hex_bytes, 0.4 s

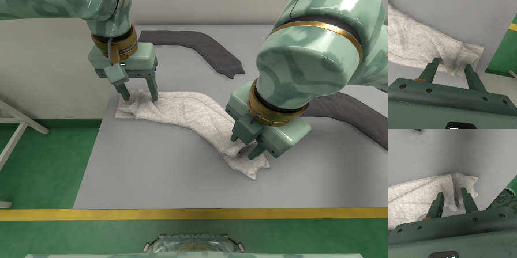R 105 299 135, -1 100 -2, 60 -1 -80, 40. L -132 296 267, 0 100 0, -100 0 1, 60. Base. Head 0 60. Camera 471, 0 87 50, 100 0 0

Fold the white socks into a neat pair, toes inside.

7FE7FF823800800800A337FD80182D80080080073B800800800800800
